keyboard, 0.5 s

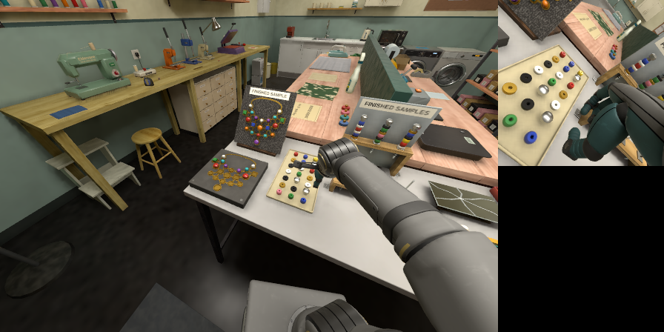R 225 411 373, 0 100 0, 46 0 89, 14, tips 14 20 90, 14 58 92, 5 36 62. Base. Head 8 42. Camera 528, 0 68 74, 100 0 0

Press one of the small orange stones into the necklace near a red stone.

B -36 -141 -12.5
